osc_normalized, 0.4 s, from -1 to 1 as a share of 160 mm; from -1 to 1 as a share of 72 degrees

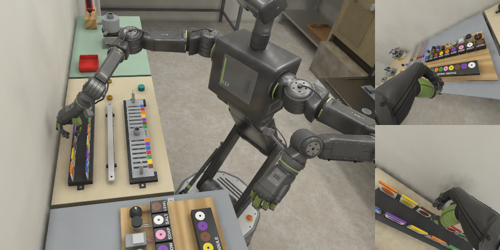R 639 -313 97, -1 0 -100, 87 -50 0, 17, tips 15 30 124, 24 63 125, 6 63 125, -10 40 66, -21 39 60. L 383 363 206, 1 0 -100, -100 0 -1, 0, tips 15 -42 124, 24 -50 125, 6 -50 125, -10 -42 60, -22 -40 55. Base. Camera 920 558 947, -53 -51 -67, -75 66 9

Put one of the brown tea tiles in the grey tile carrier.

[0.000, 0.002, -0.010, 0.000, 0.000, 0.000, 0.64, 0.000, 0.000, 0.000, 0.000, 0.000, 0.000, 0.000, 0.000, 0.000, 0.000, 0.000, 0.000, 0.000, 0.000, 0.000, -0.003, 0.000, 0.001, 0.000, 0.000, 0.000, 1.00, 0.000, 0.000, 0.000, 0.000, 0.000, 0.000, 0.000, 0.000, 0.000, 0.000, 0.000, 0.000, 0.000, 0.000, 0.000, 0.000, 0.000, 0.000]
